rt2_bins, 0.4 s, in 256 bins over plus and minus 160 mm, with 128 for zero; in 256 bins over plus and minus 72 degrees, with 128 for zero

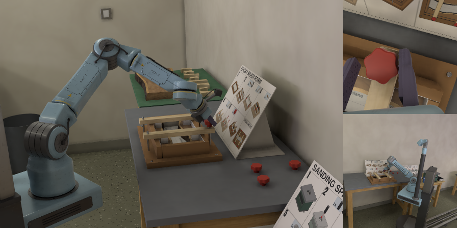R 651 -186 118, 64 -9 -76, -14 -99 0, 52. Base. Camera -559 -1313 693, 63 71 -31, 74 -67 -5

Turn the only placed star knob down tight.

0 128 128 127 134 166 129 72 128 128 128
